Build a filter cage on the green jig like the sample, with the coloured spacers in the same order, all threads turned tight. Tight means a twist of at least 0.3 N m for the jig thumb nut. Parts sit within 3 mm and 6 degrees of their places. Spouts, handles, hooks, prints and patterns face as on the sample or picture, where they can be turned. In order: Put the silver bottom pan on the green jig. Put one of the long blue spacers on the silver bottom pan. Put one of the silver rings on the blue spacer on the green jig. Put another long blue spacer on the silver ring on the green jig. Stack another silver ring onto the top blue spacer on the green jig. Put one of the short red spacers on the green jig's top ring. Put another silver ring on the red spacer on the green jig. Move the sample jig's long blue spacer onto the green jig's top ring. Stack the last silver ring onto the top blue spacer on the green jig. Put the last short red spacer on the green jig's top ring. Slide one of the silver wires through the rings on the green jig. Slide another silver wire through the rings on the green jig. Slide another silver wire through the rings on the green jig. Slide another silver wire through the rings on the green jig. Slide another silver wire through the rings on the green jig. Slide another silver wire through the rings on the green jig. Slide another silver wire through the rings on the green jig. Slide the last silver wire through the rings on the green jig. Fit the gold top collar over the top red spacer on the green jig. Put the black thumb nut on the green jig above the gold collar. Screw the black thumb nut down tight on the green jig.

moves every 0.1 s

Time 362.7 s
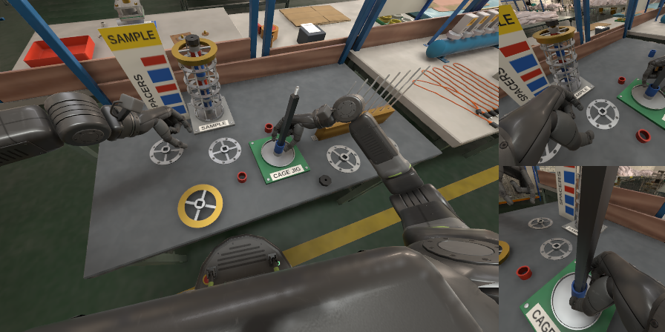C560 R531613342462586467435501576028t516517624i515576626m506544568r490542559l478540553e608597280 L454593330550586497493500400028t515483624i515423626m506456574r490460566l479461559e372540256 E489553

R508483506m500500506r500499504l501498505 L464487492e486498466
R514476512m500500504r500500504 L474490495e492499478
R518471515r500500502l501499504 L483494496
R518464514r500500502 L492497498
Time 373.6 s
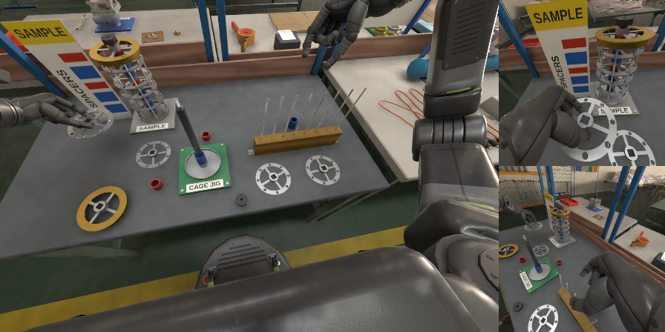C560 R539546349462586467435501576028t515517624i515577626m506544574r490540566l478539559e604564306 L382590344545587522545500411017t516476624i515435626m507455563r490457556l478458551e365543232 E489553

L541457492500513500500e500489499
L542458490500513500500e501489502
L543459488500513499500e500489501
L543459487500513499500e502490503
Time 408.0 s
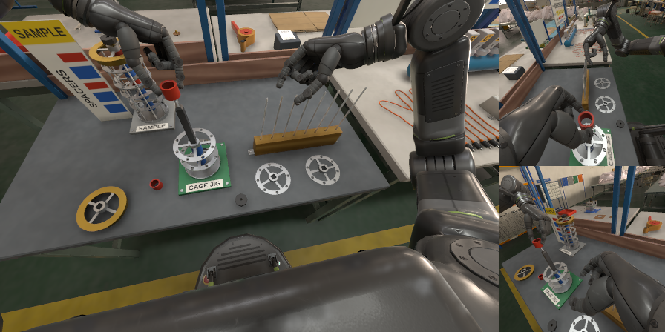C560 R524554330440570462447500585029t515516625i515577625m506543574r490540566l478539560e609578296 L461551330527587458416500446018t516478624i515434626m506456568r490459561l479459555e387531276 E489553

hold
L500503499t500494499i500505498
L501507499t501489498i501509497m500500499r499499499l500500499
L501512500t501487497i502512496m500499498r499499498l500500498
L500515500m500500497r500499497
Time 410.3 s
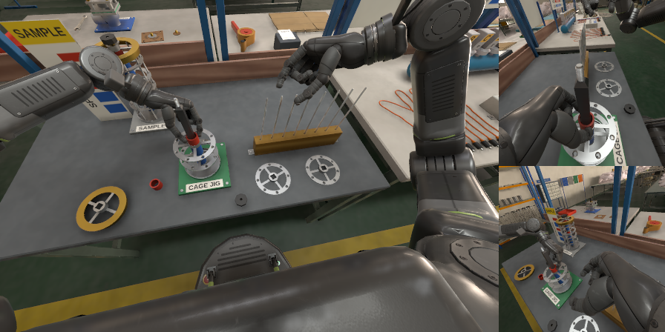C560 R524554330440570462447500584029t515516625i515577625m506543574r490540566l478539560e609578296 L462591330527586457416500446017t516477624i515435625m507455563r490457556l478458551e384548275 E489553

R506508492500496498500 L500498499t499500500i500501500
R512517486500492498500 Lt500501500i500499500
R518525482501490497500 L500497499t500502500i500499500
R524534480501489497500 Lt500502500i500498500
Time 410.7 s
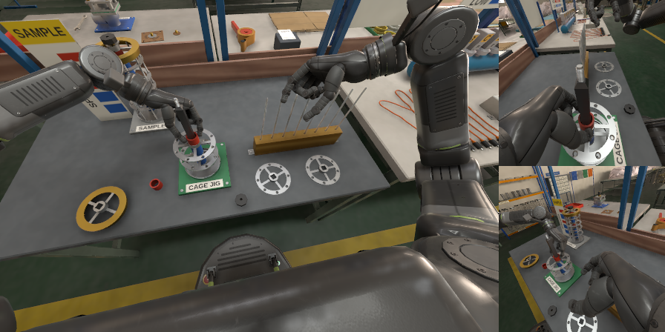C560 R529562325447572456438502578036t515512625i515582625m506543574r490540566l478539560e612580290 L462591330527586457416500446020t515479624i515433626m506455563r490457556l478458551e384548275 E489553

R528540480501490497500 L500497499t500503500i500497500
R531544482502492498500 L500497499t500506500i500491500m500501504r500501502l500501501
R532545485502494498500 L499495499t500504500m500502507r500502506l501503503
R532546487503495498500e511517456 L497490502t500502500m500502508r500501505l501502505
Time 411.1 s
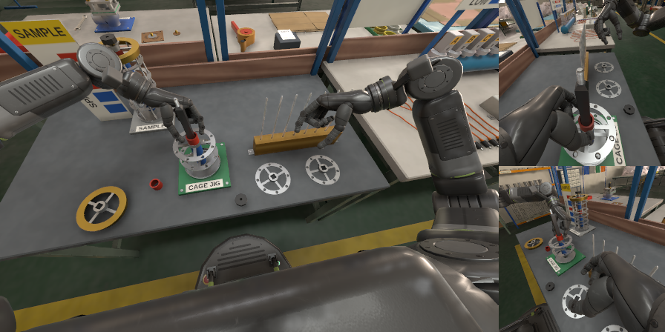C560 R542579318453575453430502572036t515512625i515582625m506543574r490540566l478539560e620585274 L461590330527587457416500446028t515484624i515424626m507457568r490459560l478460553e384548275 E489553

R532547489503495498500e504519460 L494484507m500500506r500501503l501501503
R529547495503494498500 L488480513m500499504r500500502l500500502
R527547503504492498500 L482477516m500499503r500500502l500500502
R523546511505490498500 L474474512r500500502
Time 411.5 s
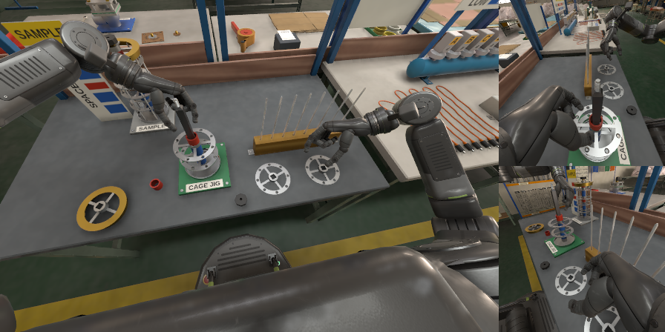C560 R553599318459578453424500565036t515512625i515582625m506543574r490540566l478539560e620592262 L456582336527586458416500446029t515484624i515423626m506456574r490459563l478461557e385546277 E489553

R521545517506488497500 L469471505r500500502
R523541518506489496500 L463468493r500500502l500500502e488486485
R526536516507490495500 L461465484e484484479
R529529511506492495500 L459463478e483486477
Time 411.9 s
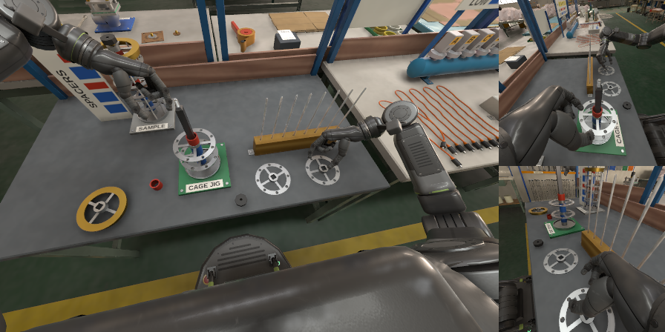C560 R563615325469583454416499554036t515512625i515582625m506543574r490540566l478539560e618594263 L442570333527587458416500446029t515484624i515423626m506456574r490459565l478461559e381540272 E489553

R528522507506494495500 L459462477r500501501l501500501e485488478
R522514505504496496500 L459463478e487489479
R514508502 L460463479e489488480
R506503501501499499500 L460464478e491487482
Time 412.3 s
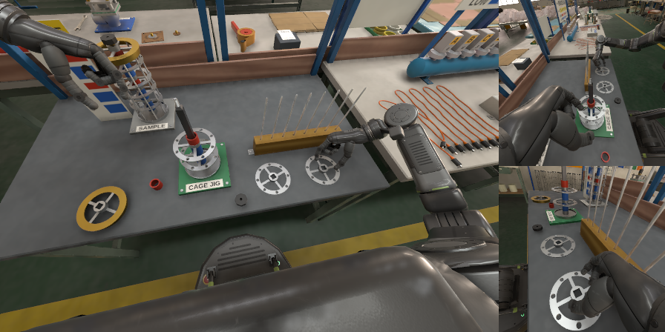C560 R572621327475586456413500550036t515512625i515582625m506543574r490540566l478539560e619593264 L426555325527587458416500446029t515484624i515423626m506456574r490460566l479461559e376536263 E489553

L460466478
L462471479
L466478481
L475486486
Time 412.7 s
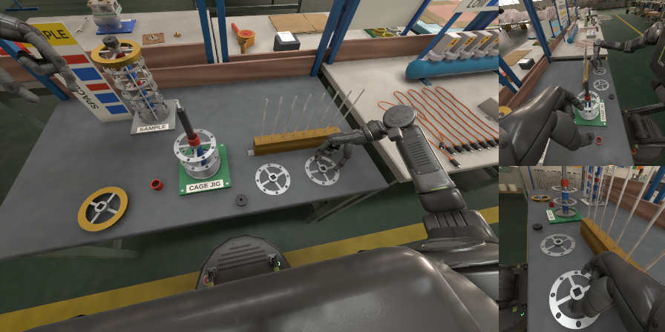C560 R572622327475586456413500550036t515512625i515582625m506543574r490540566l478539560e619594264 L412546318527587458416500446029t515484624i515423626m506456574r490460566l479461559e373534257 E489553

L484492491
L492497495
hold
hold
hold
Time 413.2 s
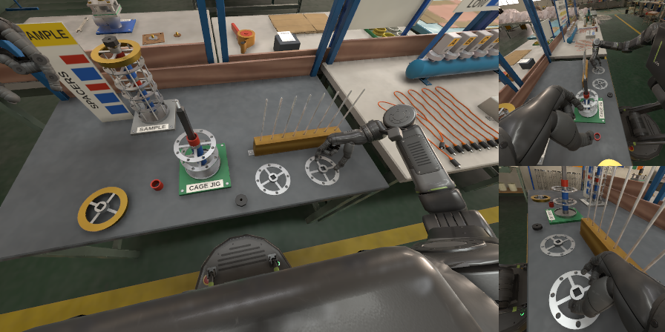C560 R572622327475586456413500550036t515512625i515582625m506543574r490540566l478539560e619594264 L409545316527587458416500446029t515484624i515423626m506456574r490460566l479461559e372533255 E489553

R500505499t500506500i500495500
R500511498
R500515498i500495500
R501515499t500504500i500495500
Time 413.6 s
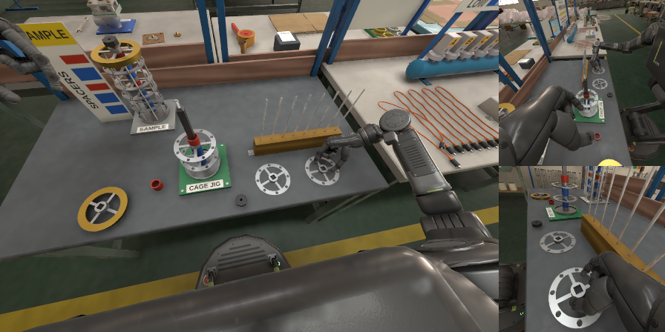C560 R572626327475586456413500550028t515517625i515577625m506543574r490540566l478539560e618595264 L409545316527586458416500446029t515484624i515423626m506456574r490460566l479461559e372533255 E489553

R500513500t500504500i500495500
R500510500t500504500i500495500
R500505499t500504500i500495500
R500503499t500505500i500495500
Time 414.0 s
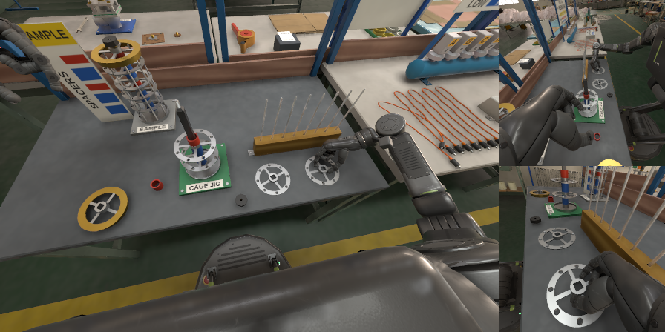C560 R572630327475586456413500550021t515521625i515571625m506543574r490540566l478539560e617596263 L409545316527586457416500446029t515484624i515423626m506456574r490460566l479461559e372533255 E489553

Rt500505500i500495500
Rt499500500i500495500
Ri500495500
Rt499506499i500495499
Rt500515497i501489497m500500498r500500497l501501498
Rt501522494i503482494m500500497
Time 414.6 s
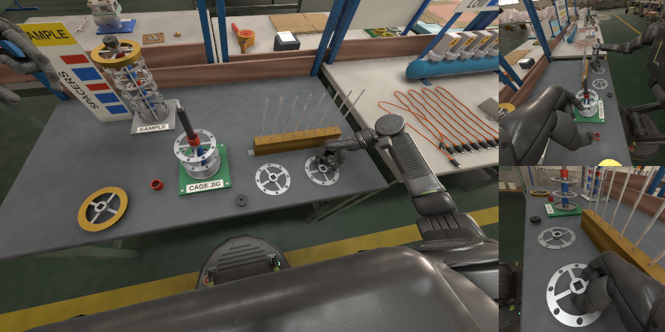C560 R572630327475587456413500550017t516523625i515567625m506543573r490540566l479539559e617596263 L409545316527586457416500446029t515484624i515423626m506456574r490460566l479461559e372533255 E489553

Rt501522494i503482494m500500497r500500497l501501497
Rt501522494i503481494m500500497r500500497l501500497
Rt501520495i502483495m500500497r500500497
R500497499t501521494i502481494m500500497r500500497l500500498
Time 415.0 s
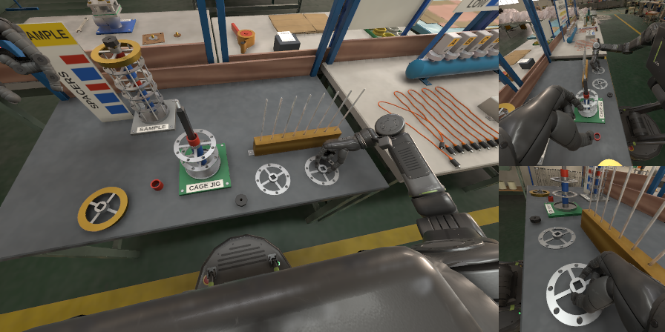C560 R572630327475586456413500550015t516525625i515567625m506544569r490540561l479540555e617596263 L409545316527586457416500446029t515484624i515423626m506456574r490460566l479461559e372533255 E489553

R500494499501500500500m500500497r500500497l500500498
R500487499t501519495i502483495m500500497l500500498
R499478499t502520494i503481494m500500497r500501497l500501498
R496469497t502521494m500500497l500501498
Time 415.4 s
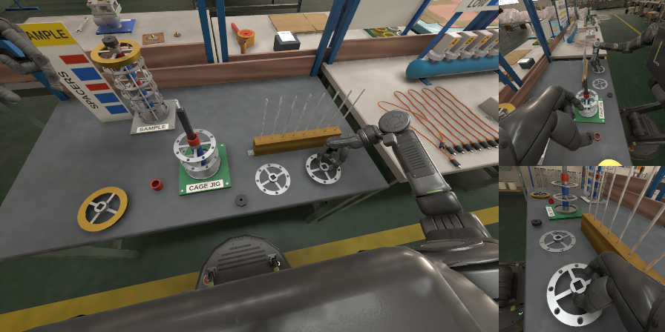C560 R571625327475587457413500550015t515525624i515567625m506544565r490540558l479540553e618595263 L409545316527586457416500446029t515484624i515423626m506456574r490460566l479461559e372533255 E489553

R492461495500501500500
R486455492500502500500m500501498r500501499l500501499
R481452488500503500500
R476451484500503500500
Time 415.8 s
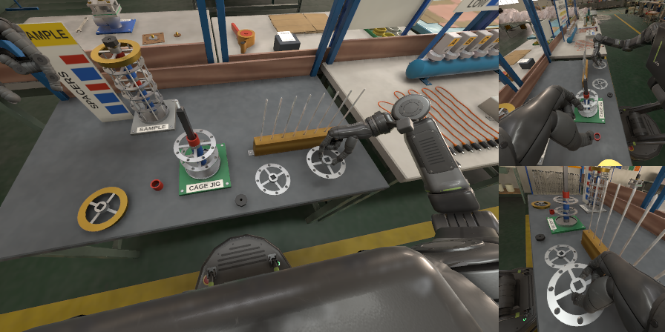C560 R566608324475587458415500552015t515525624i515567625m506544563r490541557l478541552e621591264 L409545316527586457416500446029t515484624i515423626m506456574r490460566l479461559e372533255 E489553

R474451483500504500500r499501499l500501499
R472450483500504501500
R472449483499504501500
R472450482499503501500
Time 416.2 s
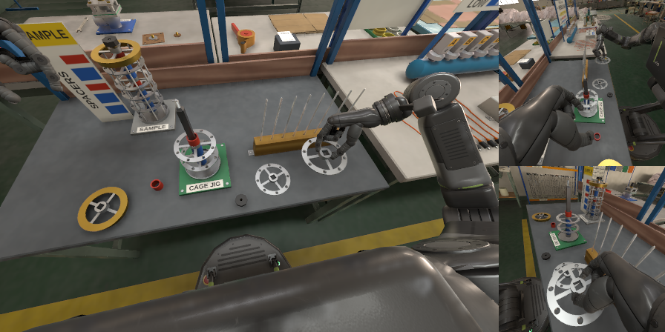C560 R555589317472587459417500556015t515525624i515567625m506545563r490542556l478542551e623586266 L409545316527586457416500446029t515484624i515423626m506456574r490460566l479461559e372533255 E489553

R473450482500503500500
R471452484500503500500
R468453487e496481533
R463458491499499501500e485487544
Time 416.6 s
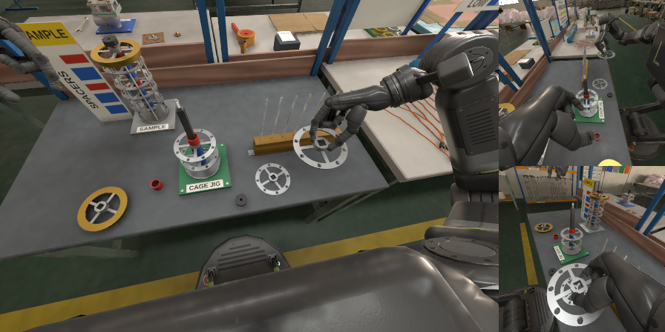C560 R543570312472587460419501559015t515525624i515567625m506545563r489542556l478542551e624577276 L409544316527587458416500446029t515484624i515423626m506456574r490460566l479461559e372533255 E489553

R457462496500496501500
R453465500500495501500
R451466502500494501500
R450468502500494501500
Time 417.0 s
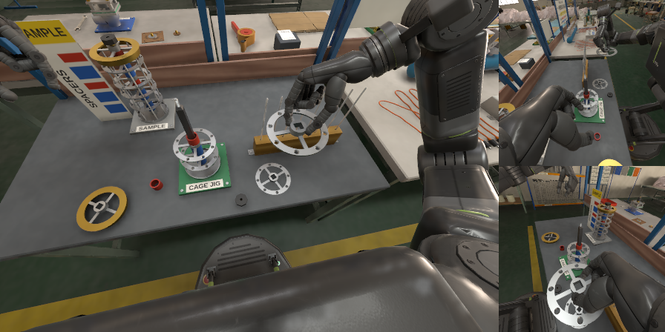C560 R525557311474587457415501552015t515525624i515567625m506545563r489542556l478542551e611573297 L409544316527586457416500446029t515484624i515423626m506456574r490460566l479461559e372533255 E489553

R449470502500494501500
R448473503
R447476503501500500500
R446478504501502500500
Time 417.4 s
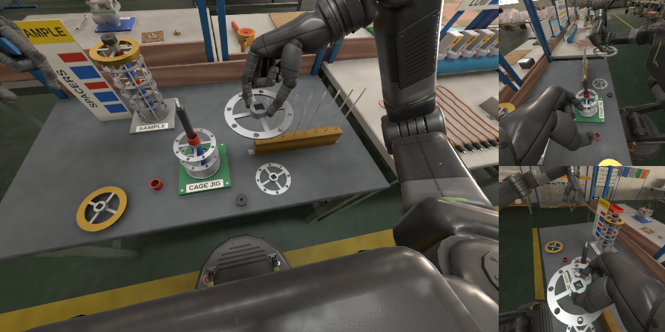C560 R507549312476587456413501549015t515525624i515567625m506545563r489542556l478542551e591565314 L409544315527586457416500446029t515484624i515423626m506456574r490460566l479461559e372533255 E489553

R446480504501504501500
R447483506500505501500t503521494r500501500
R448486507500505501500
R452492510500504501500
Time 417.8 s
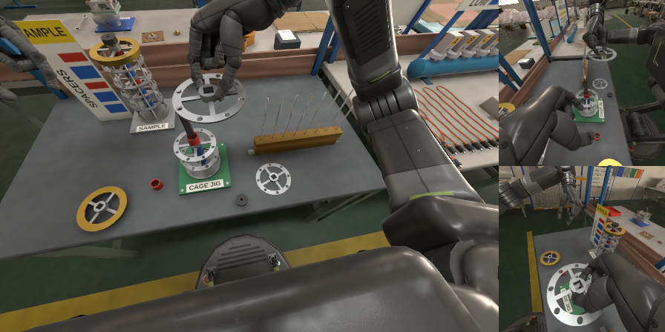C560 R482542315474587457416501554015t515525624i515567625m506545563r490543556l478542551e573557322 L409544315527586457416500446029t515484624i515423626m506456574r490460566l479461559e372533255 E489553

R457500514501504501500
R464509519
R470517524
R475522525500501501500
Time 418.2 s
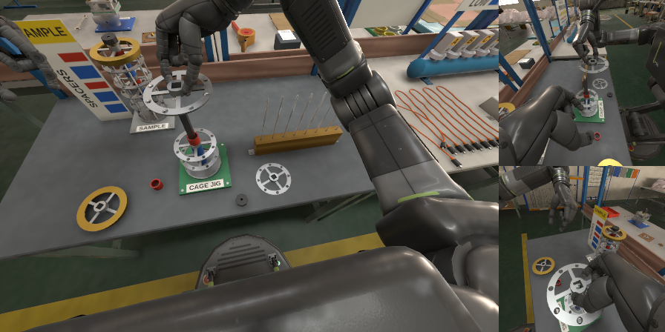C560 R468547323473587459417501556015t515525624i515567625m506545563r490543556l478542551e562556323 L410544315527586458416500446029t515484624i515423626m506456574r490460566l479461559e373533255 E489553

R480522521
R486517515
R492510509
R497504504
